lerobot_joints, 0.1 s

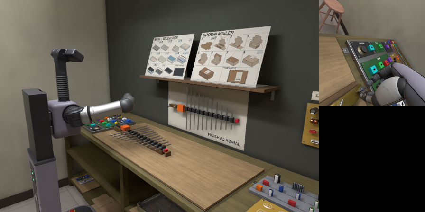R joints 102 28 82 92 -50 -64 -54, 440 65 99, 0 -1 -100, -34 94 -1, 6, tips 13 26 105, 13 53 105, 6 36 62, -8 34 56. Torso joints 682. Base. Camera -316 -1390 572, 61 76 -22, 78 -62 0
{"j1.pos": 102.0, "j2.pos": 28.3, "j3.pos": 81.9, "j4.pos": 92.0, "j5.pos": -50.4, "j6.pos": -63.8, "j7.pos": -54.5, "grip.pos": 7, "thumb_x.pos": 13.0, "thumb_y.pos": 26.1, "thumb_z.pos": 104.5, "index_x.pos": 13.0, "index_y.pos": 53.1, "index_z.pos": 105.0, "middle_x.pos": 5.6, "middle_y.pos": 36.2, "middle_z.pos": 62.4, "ring_x.pos": -8.2, "ring_y.pos": 33.9, "ring_z.pos": 55.6, "t1.pos": 681.5, "forward.pos": 0.0, "left.pos": 0.0, "turn_left.pos": 0.0}

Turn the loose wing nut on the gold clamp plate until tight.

{"j1.pos": 99.1, "j2.pos": 25.1, "j3.pos": 84.5, "j4.pos": 86.3, "j5.pos": -48.0, "j6.pos": -72.0, "j7.pos": -66.5, "grip.pos": 8, "thumb_x.pos": 13.1, "thumb_y.pos": 26.0, "thumb_z.pos": 104.5, "index_x.pos": 13.0, "index_y.pos": 53.0, "index_z.pos": 105.0, "middle_x.pos": 5.5, "middle_y.pos": 36.5, "middle_z.pos": 61.7, "ring_x.pos": -8.2, "ring_y.pos": 33.9, "ring_z.pos": 55.7, "t1.pos": 680.7, "forward.pos": 0.0, "left.pos": 0.0, "turn_left.pos": 0.0}
